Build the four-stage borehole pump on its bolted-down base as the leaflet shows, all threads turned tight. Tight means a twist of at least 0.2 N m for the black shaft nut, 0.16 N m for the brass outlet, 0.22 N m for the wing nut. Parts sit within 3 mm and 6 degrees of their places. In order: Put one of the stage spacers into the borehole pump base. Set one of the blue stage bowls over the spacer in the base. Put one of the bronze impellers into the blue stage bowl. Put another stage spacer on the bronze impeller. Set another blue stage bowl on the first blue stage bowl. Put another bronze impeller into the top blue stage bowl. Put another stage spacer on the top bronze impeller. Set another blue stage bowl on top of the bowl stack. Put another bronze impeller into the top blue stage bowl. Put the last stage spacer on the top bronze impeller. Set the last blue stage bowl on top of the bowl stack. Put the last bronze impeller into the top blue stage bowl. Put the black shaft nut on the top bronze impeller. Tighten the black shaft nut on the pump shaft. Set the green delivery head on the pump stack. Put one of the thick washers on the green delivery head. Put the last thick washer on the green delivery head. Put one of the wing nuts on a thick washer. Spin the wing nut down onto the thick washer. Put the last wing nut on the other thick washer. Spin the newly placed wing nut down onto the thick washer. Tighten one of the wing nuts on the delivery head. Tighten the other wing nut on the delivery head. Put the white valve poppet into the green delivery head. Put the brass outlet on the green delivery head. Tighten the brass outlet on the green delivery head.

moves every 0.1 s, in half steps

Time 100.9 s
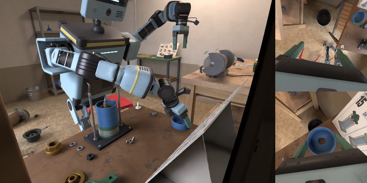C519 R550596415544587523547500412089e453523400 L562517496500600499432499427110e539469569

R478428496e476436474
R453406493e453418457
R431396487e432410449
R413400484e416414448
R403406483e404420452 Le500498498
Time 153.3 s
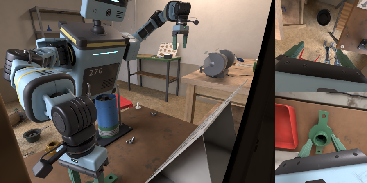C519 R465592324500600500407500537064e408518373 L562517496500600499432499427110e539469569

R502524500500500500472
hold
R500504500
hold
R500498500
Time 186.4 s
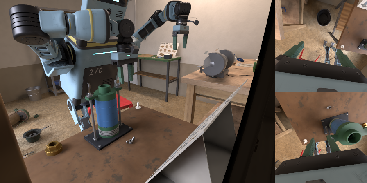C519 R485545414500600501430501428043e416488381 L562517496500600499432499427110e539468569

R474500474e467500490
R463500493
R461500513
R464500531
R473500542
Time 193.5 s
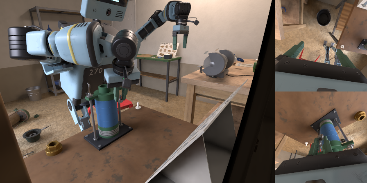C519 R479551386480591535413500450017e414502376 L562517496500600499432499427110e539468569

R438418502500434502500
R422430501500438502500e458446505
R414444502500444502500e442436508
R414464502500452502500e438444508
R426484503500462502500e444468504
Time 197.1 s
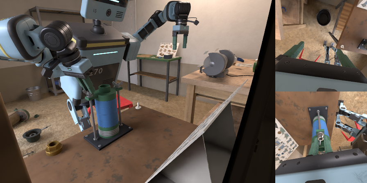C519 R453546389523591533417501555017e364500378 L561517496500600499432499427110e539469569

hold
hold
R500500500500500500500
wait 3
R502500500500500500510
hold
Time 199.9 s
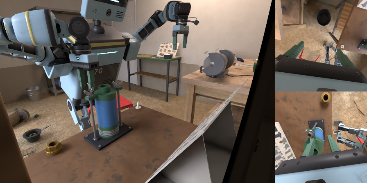C519 R449544396499600500417500556043e375493377 L562517496500600499432499427110e539469569

R524500472e516496499
R505500460e494508498
R487500457e476514500
R469500462e462516503
R458502473
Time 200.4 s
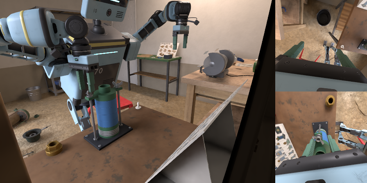C519 R449544387500600500417500556044e373494377 L562517496500600499432499427110e539469569

R455502491
R464500508
R478500528
R493500539
R513500543
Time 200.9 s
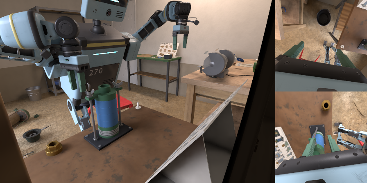C519 R441545390500600500417500556044e366497378 L562517496500600499432499427110e539469569

R529500540
R542500529
R545502511e544478497
R537502489
R522500474
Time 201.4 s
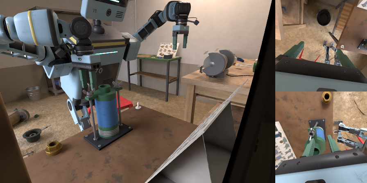C519 R450545395499600500417499556043e376492377 L562517496500600499432499427110e539469569

R505500462
R487500457
R471500460
R460500471
R457502491
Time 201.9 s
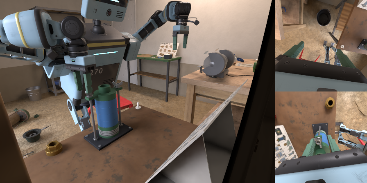C519 R446545386500600501417500556044e370496377 L562517496499600499432499427110e539469569

R463500509
R476500528
R493500539
R513502543e520482499
R529500540e536474498
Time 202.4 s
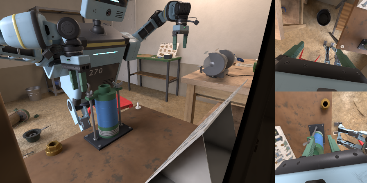C519 R442545392500600500417500556044e367496378 L561517496500600499432499427110e539469569

R540500529e544478495
R543500511e544484495
R537500491e534486498
R524500474
R505500462
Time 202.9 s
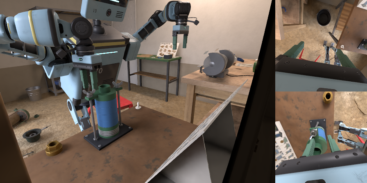C519 R451545394500600500417500556043e377492377 L562517496500600499432499427110e539469569

R489502457
R471502460
R460502471
R457500489
R462500507
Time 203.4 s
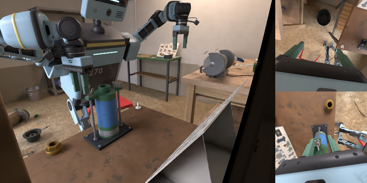C519 R444545386500600500417500556044e368497377 L562517496500600499432499427110e539469569

R476500528
R491500539
R511500543
R529500540
R540500531e548474497
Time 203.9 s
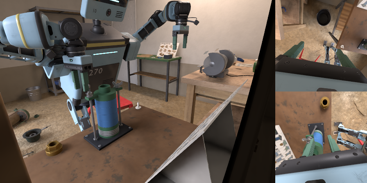C519 R443545393500600500417500556043e370495377 L561517496500600499432499427110e539469569

R539500517e540478497
R524500506e522488498
hold
hold
hold
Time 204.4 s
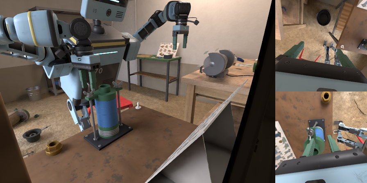C519 R449545397500600500417500556043e375492377 L562517496500600499432499427110e539469569

hold
R500488500
R500478498500492500500
R502482494500454500500
R503492492500414500500
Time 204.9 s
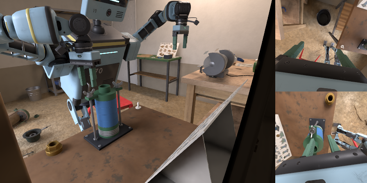C519 R449542396500600500407500536043e375492377 L562517496500600499432499427110e539469569

R503500490498396500500e500510496
R503500490498392500500e502506498
R503500490500390500500e506508498
R503500490500388500500e504512496
R503500488498390500500e504512496
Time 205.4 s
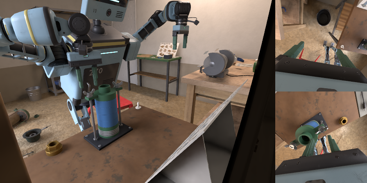C519 R450542393500600501420500440043e376495376 L562517496500600499432499427110e539469569

R503500488498390500500e502512496
R503500490498390500500e504508498
R503498490498390500500
R503498490500390500500
R503500490500390500500
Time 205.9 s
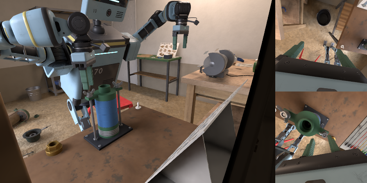C519 R451542390500600500510500400043e377498375 L562517496500600499432499427110e539469569

R505500490498390500500e504506498
R503500490498392500492e504500500
R503500490498390500500
R503500490500396500500
R501500492500436502500
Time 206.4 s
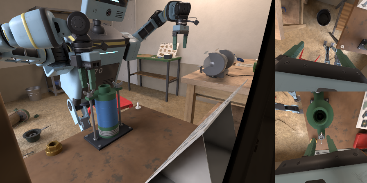C519 R452542387500600501587500451035e378500374 L562517496500600499432499427110e539469569

R502500498500478500500
hold
hold
R498516500
R498530498500504500500
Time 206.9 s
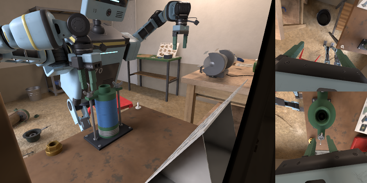C519 R452544387500600500589500454035e378501374 L562517496500600499432499427110e539468569

R500530498
R500520500500500500474
R500510500
hold
R500502500
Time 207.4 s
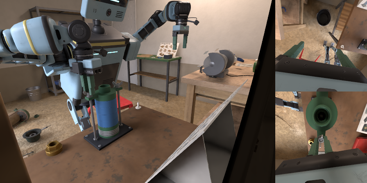C519 R452548387500600500589500454018e377503374 L562517496500600499432499427110e539469569

R500502500500508500500
R500502500500548500500e500492502
R500502500500592500500
R500502500500612500500
R500502502502614500500e496490502
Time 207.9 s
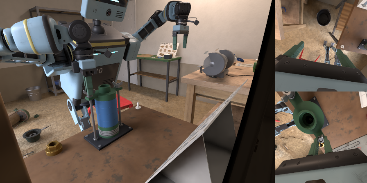C519 R452548387500600500541500409018e377502374 L562517496500600499432499427110e539469569

R500502502502614500500
R500502502502612500500
R500502502502604500500
R500502502502594500500e498492502
R500502502502580500500
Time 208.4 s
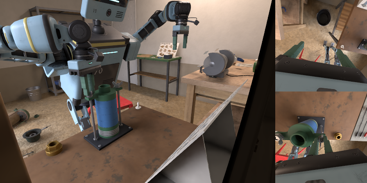C519 R452548387500600500450500414018e377500374 L562517496500600499432499427110e539469569

R500502502502568500500
R500502502502562500500
R500502502500560498500
R500502502500558498500e498494502
R500502502502560500500
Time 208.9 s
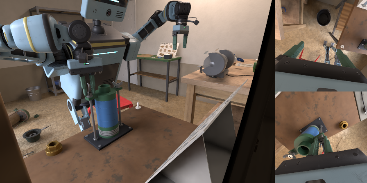C519 R452548387500600499411500455018e377499375 L562517496500600499432499427110e539469569

R500502502502560500500
R502502502502558500500
R502502502502546500500
R502502502500532500500e500492502
R502502502500524500500
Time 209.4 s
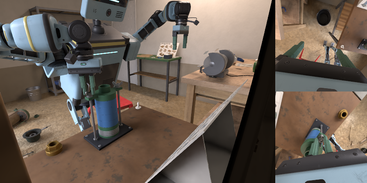C519 R452548387500600500400500494018e377498375 L562517496500600499432499427110e539469569

R500500500500496500500
hold
hold
hold
hold
R502500500500508500500
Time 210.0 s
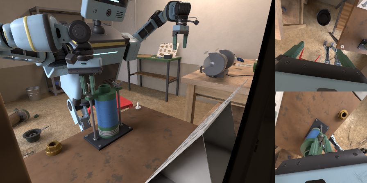C519 R452548387499600500400499491018e377498375 L562517496500600499432499427110e539469569

R500500500500516500500
R500500500500514500500
hold
hold
R500500500500502500518
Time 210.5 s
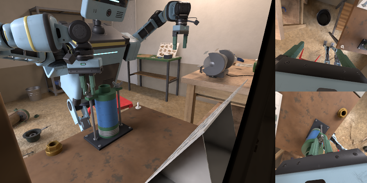C519 R452548387499600500400499497018e377498375 L562517496500600499432499427110e539469569

hold
hold
hold
R502498500
R502484500
R502470504
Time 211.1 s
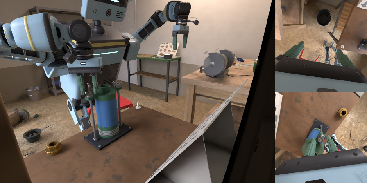C519 R452546387499600500400499498036e377497375 L562517496500600499432499427110e539469569

R509470511500494500500
R515476519500482500500
R526486528500454500500
R533496538500428500500
R539500543500410500500
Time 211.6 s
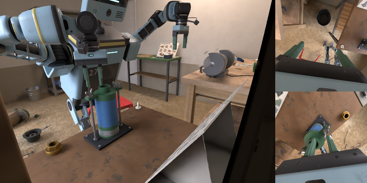C519 R456541392500600500404500473036e384494375 L562517496500600499432499427110e539469569

R541502547500402500500e552492500
R541500549500398500500e554490502
R541500549500398500500
R541500547500402500500
R539502545500406500500
